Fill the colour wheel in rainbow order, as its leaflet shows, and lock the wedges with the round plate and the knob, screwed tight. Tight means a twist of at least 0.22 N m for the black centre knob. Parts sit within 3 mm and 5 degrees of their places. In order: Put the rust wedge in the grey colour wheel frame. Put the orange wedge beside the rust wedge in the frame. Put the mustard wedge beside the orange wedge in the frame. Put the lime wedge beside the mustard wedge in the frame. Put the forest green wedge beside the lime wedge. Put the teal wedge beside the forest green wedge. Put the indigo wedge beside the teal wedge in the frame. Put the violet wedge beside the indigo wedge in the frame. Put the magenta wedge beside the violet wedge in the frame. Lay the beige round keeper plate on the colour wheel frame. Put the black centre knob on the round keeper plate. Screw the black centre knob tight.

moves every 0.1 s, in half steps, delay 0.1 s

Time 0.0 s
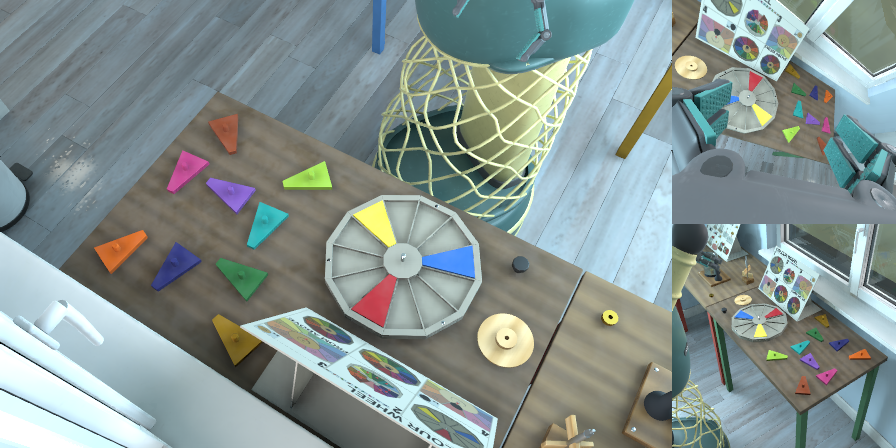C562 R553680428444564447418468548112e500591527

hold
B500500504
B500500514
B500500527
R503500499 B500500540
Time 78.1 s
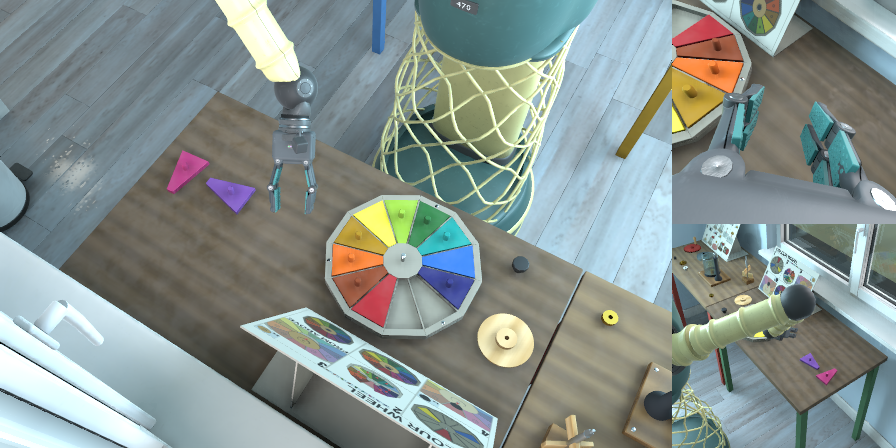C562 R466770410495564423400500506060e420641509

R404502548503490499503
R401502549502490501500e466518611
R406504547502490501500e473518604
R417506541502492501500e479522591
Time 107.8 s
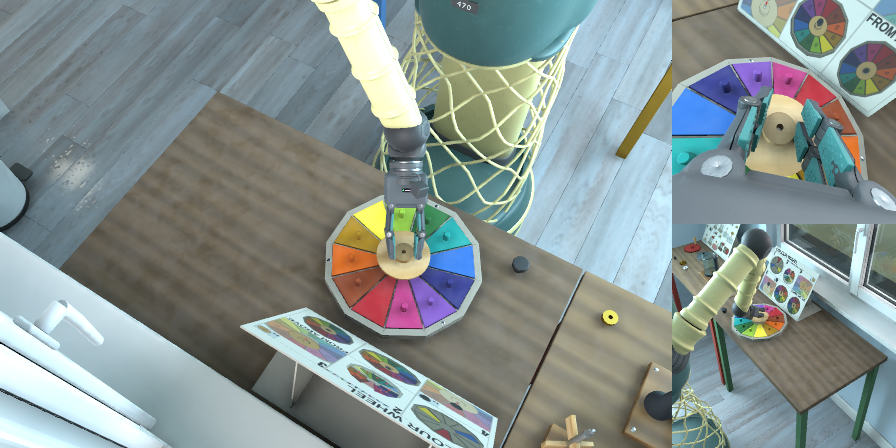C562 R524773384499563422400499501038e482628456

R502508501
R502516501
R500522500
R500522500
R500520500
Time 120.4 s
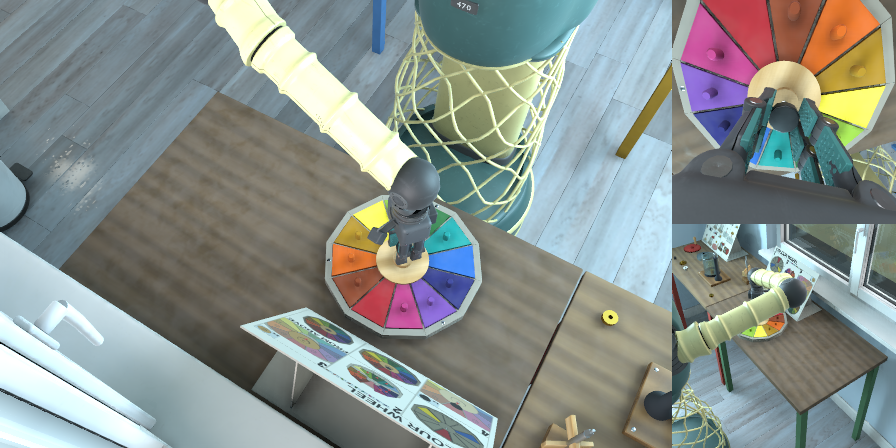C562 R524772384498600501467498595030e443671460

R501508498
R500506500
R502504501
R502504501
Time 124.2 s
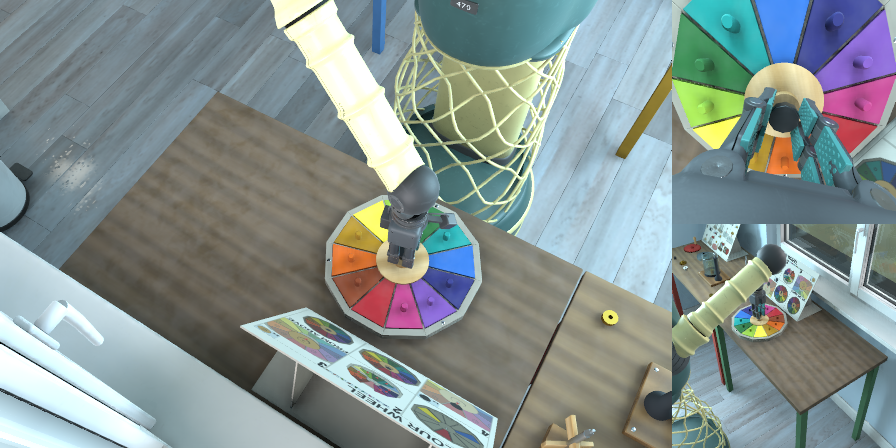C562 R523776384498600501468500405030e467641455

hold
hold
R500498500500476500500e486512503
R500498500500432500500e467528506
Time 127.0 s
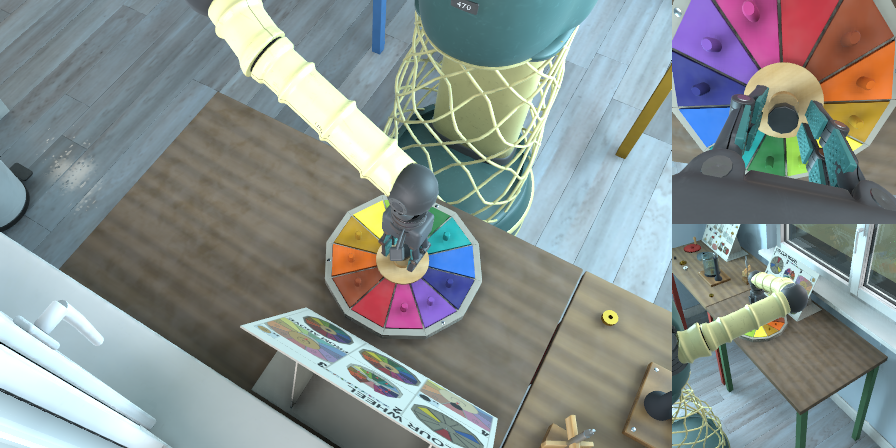C562 R523776384498600501413498549047e442677460

R500500500500400500500e495512502
R502500501500426500500
R499500502500468500500
R500498500500492500500
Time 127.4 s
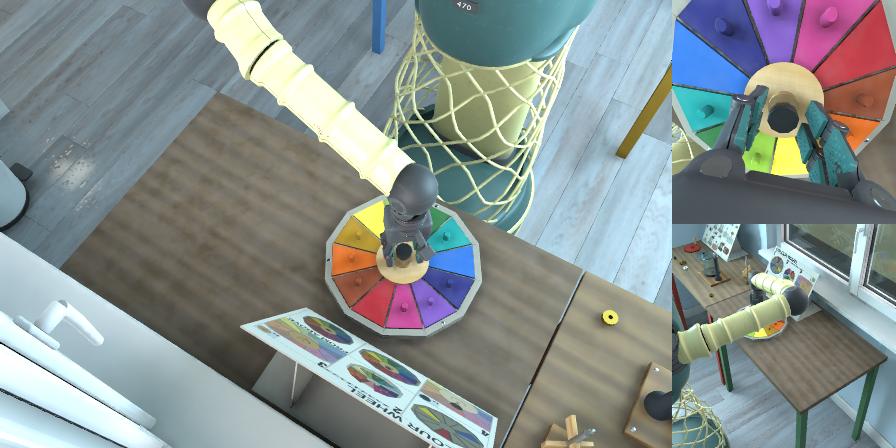C562 R523776384498600501402498479047e441679461

R502498501500500500460
R502500501500502500460
R500500500500500500460
R498500499500500500469
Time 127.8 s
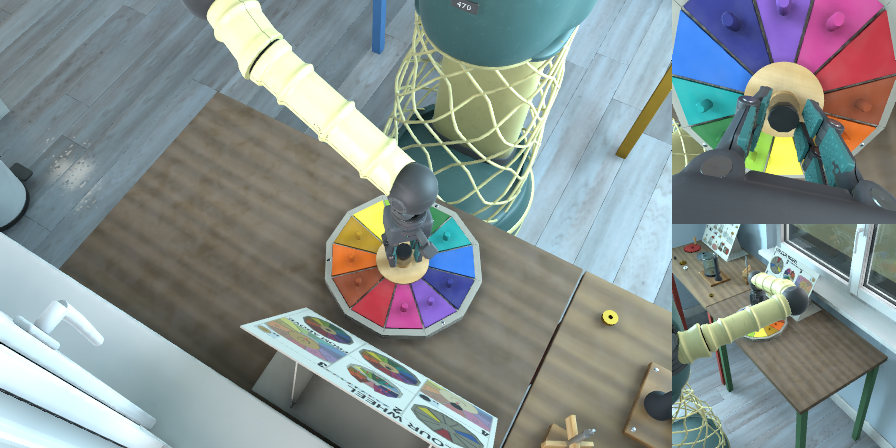C562 R524776384498600500402498479031e441679461

hold
R498500499500526500500e500500500
R498500499500568500500e503496499
R498500499500596500500e505490498
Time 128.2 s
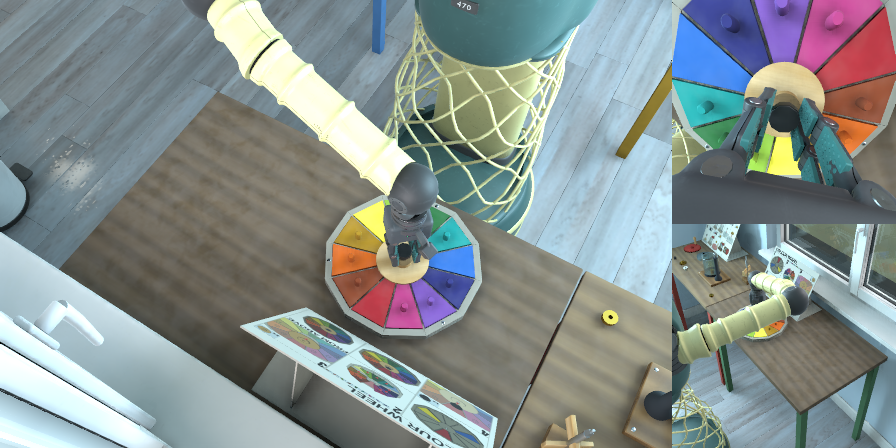C562 R524776384498600501401498486030e441679461

R498500499500602500500e505486498
R498500499500602500500e505486498
R498500499500604500500e504484500
R498500499500604500500e507482499
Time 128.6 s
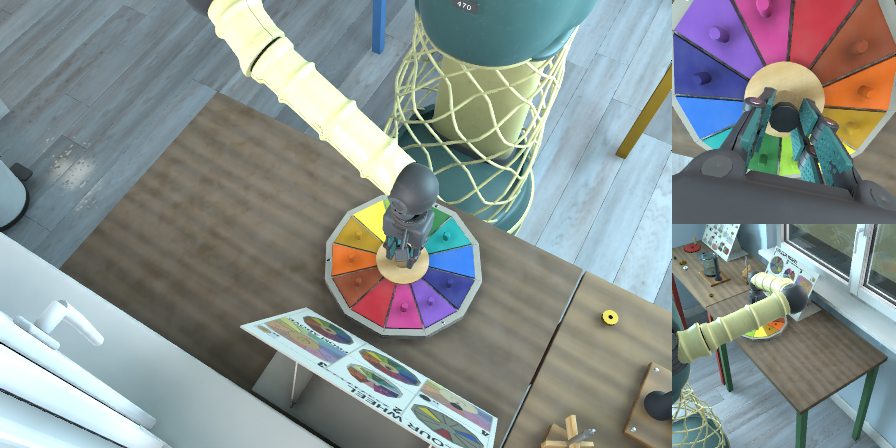C562 R524776384498600501417498555030e442676460

R498500499500604500500e507482499
R498500499500604500500e507482499
R497500501500604500500e507484499
R497500501499602502500e507482499
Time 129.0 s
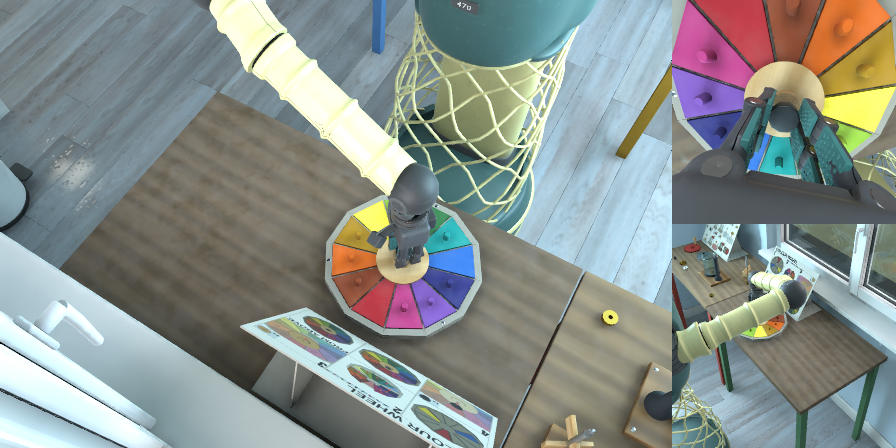C562 R524776384499600501480499598030e444672460

R497500501501602503500
R497500501502602501500e512478497
R497500501500604500500e510482498
R497500501500604500500e509478499
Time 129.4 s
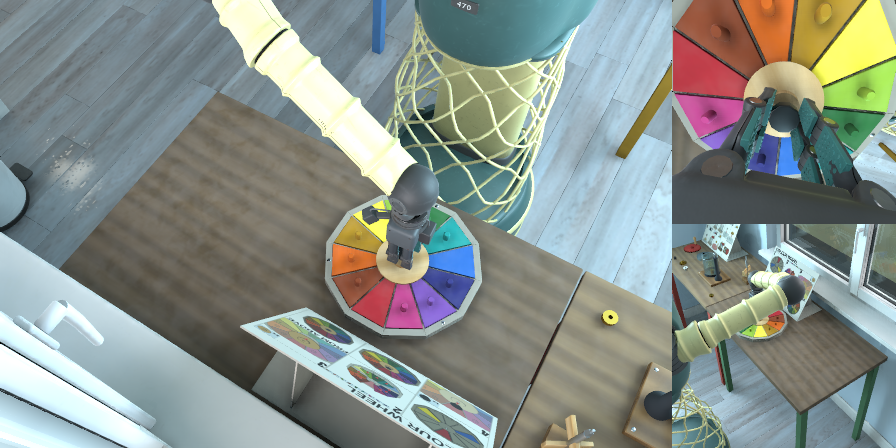C562 R524776384499600500553500585030e446668459

R497500501502602501500e515476495
R499500502502602501500e517474496
R499500502502602501500e517474496
R499500502500602500500e517474496
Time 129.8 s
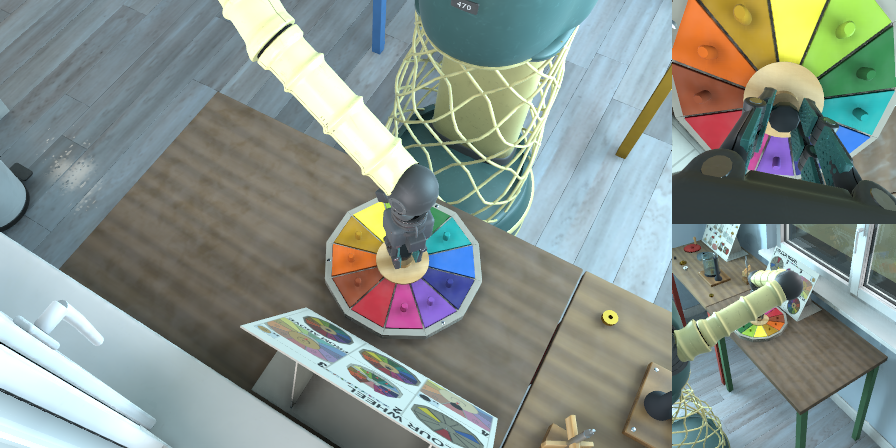C562 R523776384498600500597501524030e449663458

R499500502500604500500e519470497
R501500503500608500500e524468495
R502500501500608500500e526468494
R504500502500606500500e529468493
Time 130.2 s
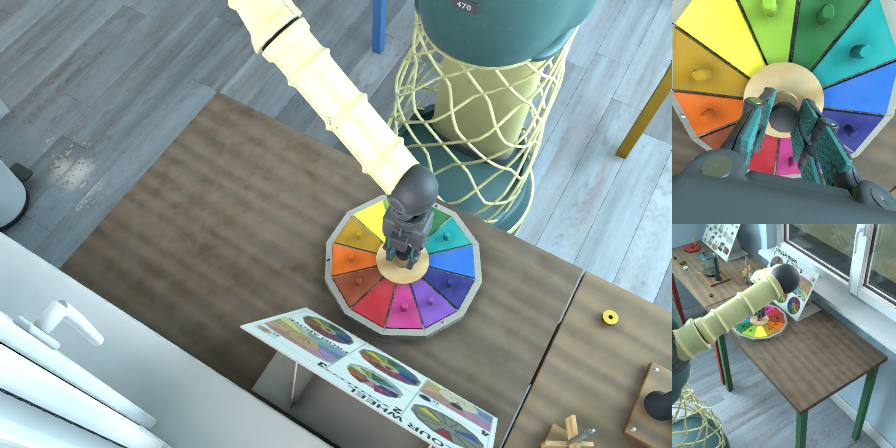C562 R523776384498600500585502448030e453657458

R504500502500608500500
R504500502500608500500e533464494
R504500502500608500500
R504500500500604500500e540462493
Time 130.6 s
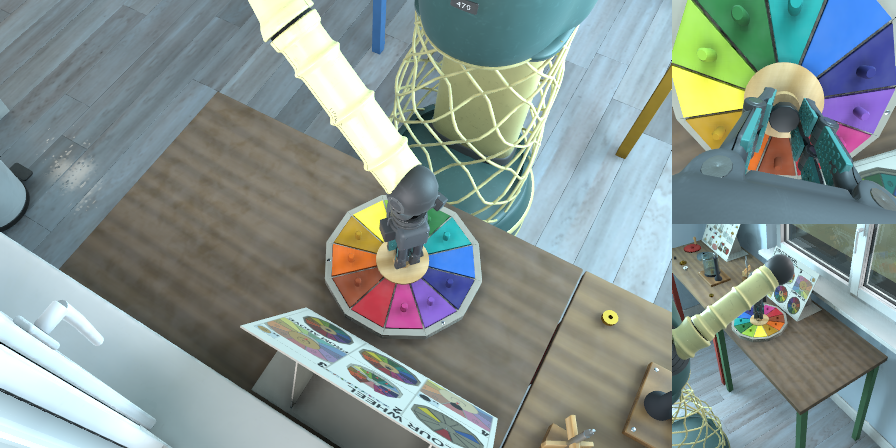C562 R523776384498600500521501402030e459649456

R504500500500574500500
R504500500500532500500
hold
hold
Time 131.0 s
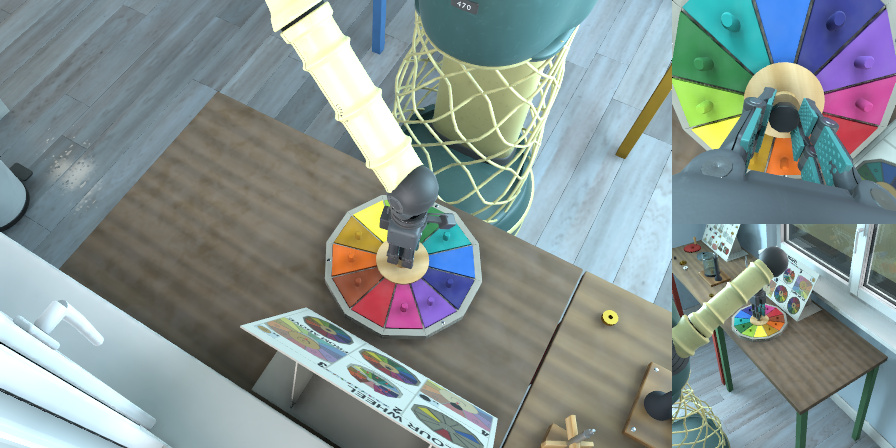C562 R523776384498600501467500405030e465643456

R504500500500498500516
hold
hold
hold
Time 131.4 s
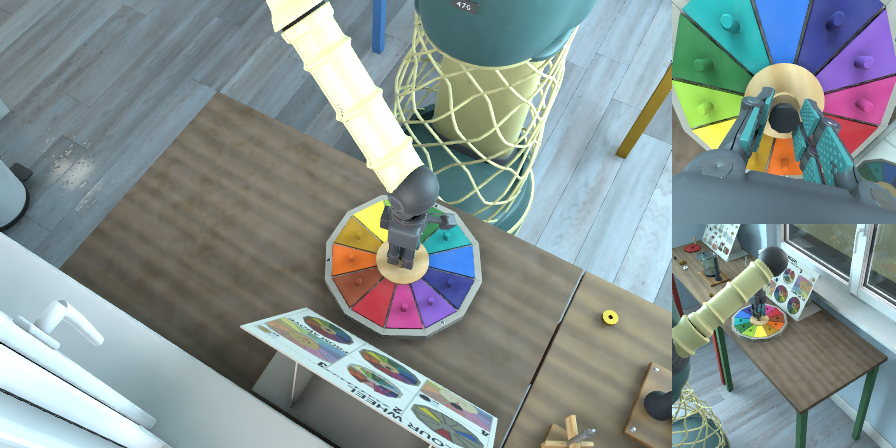C562 R523776384498600501468500405043e466643455

R498500499500486500500
R498500499500446500500e474524504
R500500500500410500500e460538507
R499500502500396500500
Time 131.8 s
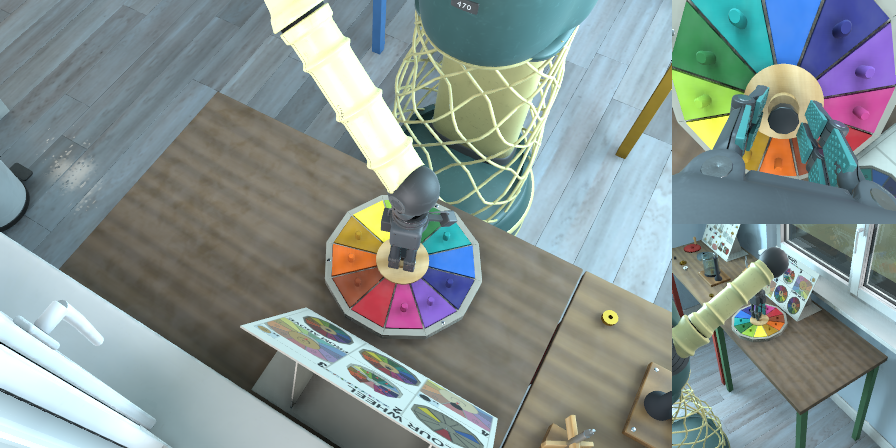C562 R524776384498600500485500401047e463645456

R500498500500394500500e463538506
R502500501500394500500
R497502501500396500500e470538505
R500500500502394501500e472538505
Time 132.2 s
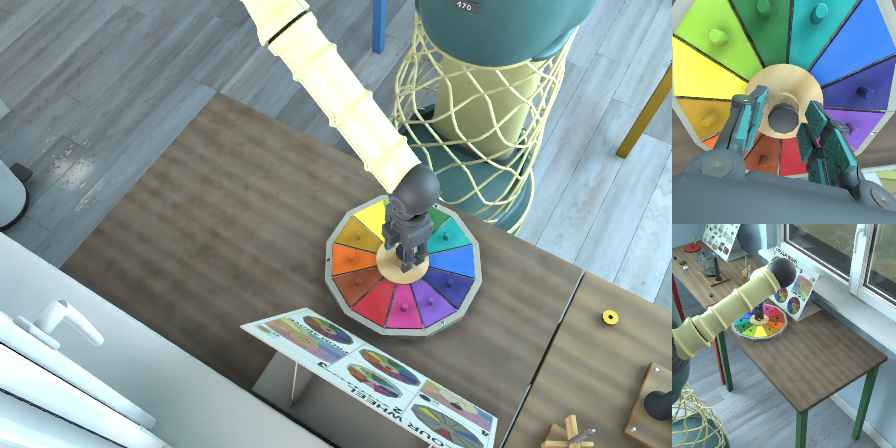C562 R523776384498600500561501421047e455653457

R500500500500394500500
R500500500500396500500e479530504
R500500500500398500500
R500502500500400500500e483528504
